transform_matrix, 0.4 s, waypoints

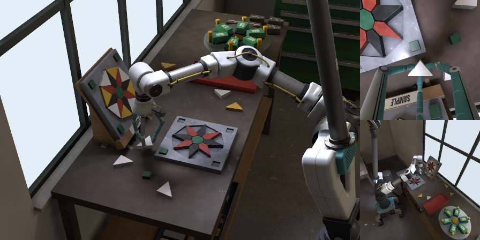R 745 88 848, 0 0 -100, 59 81 0, 33, tips 0 -22 199, 21 12 199, -20 11 200. Base. Camera -60 1149 1974, 42 -67 -61, -85 -52 -1
matrix: -0.808 0.589 0.002 0.745 0.589 0.808 -0.003 0.088 -0.003 -0.001 -1.000 0.848; gripper: 0.033; thumb: 0.000 -0.022 0.199; index: 0.021 0.012 0.199; middle: -0.020 0.011 0.200
base: 0.000 0.000 0.000

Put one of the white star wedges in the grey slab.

matrix: -0.389 0.921 0.005 0.683 0.921 0.389 -0.003 -0.031 -0.005 0.003 -1.000 0.861; gripper: 0.018; thumb: 0.000 -0.016 0.198; index: 0.012 0.007 0.197; middle: -0.011 0.006 0.197
